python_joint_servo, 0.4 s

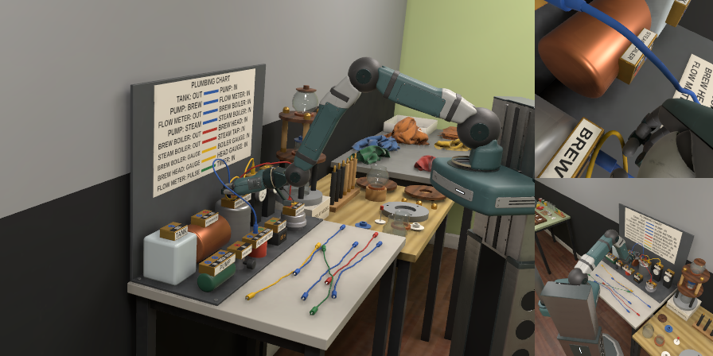R joints 29 64 94 -51 -80, 664 -375 182, 36 -88 -32, 92 39 -4, 8, tips 17 31 105, 18 64 107, 7 43 73. Torso joints 779. Base. Camera 1060 1523 777, -25 -93 -27, -97 24 6
arm.servo_j([0.512, 1.109, 1.636, -0.897, -1.403])
arm.gripper.move(0.008)
arm.move_thumb(0.017, 0.031, 0.105)
arm.move_index(0.018, 0.064, 0.107)
arm.move_middle(0.007, 0.043, 0.073)
torso.move(0.779)
base.move(0.000, 0.000, 0.000)

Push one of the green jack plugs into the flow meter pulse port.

arm.servo_j([0.502, 1.014, 1.886, -1.052, -1.401])
arm.gripper.move(0.014)
arm.move_thumb(0.017, 0.026, 0.106)
arm.move_index(0.017, 0.067, 0.108)
arm.move_middle(0.007, 0.044, 0.074)
